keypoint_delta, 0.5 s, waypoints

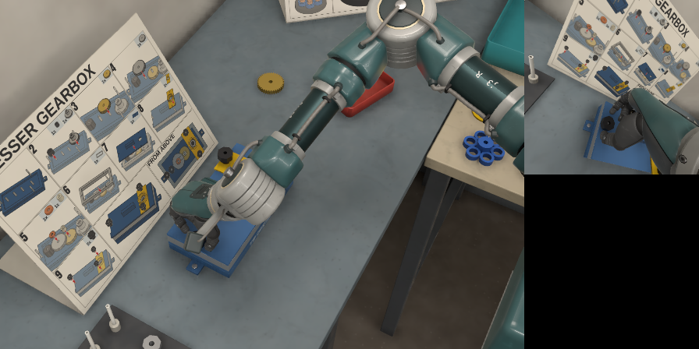R -107 968 615, -1 100 -1, -78 0 62, 23, tips 15 21 124, 15 73 125, 6 44 74, -10 40 66, -21 39 59. Base. Camera 1043, 0 79 61, 100 0 0

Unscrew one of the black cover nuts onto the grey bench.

R502501499457500481546500520t500500500i500500500m500500500r500500500l500500500 B500500500
